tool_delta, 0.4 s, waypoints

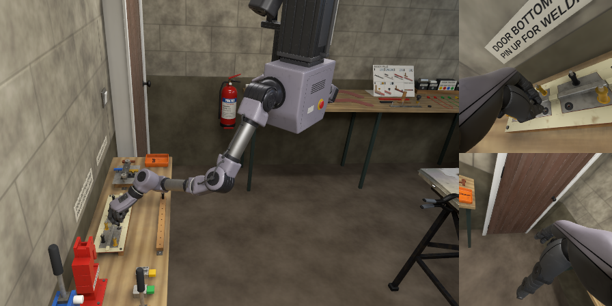R 196 676 2037, 0 100 0, -78 0 62, 96, tips 15 -12 123, 26 105 124, 5 106 125, -16 106 122, -40 102 103. L -412 976 1207, -10 99 -6, 89 12 45, 2, tips 15 -39 124, 21 -55 125, 5 -56 125, -12 -43 56, -28 -40 51. Base. Camera 1892, 3 46 89, 100 -5 0

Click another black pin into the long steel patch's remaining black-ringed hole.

R500500500 L500502508500499500498t501478491i499510496m500513493r500501500l500500500 B500500500
